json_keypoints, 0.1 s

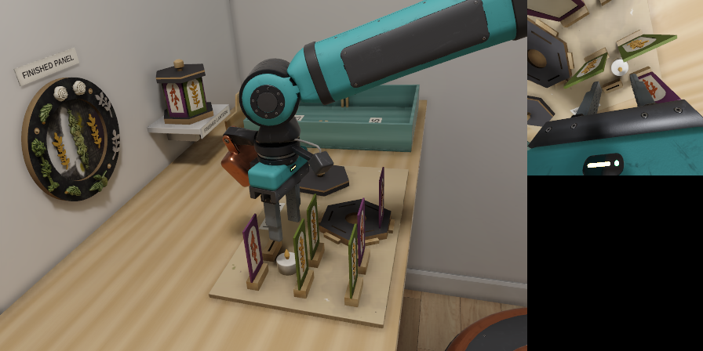R 568 -62 92, 1 3 -100, 50 87 3, 52. Camera 544 559 512, 7 -88 -46, -99 -2 -11
{"arm": {"points": [567.3, -65.1, 212.1, 550.5, -93.0, 91.2, 586.3, -30.8, 93.2]}}

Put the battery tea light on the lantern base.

{"arm": {"points": [569.2, -52.1, 195.3, 554.9, -80.2, 74.1, 587.6, -16.4, 76.7]}}
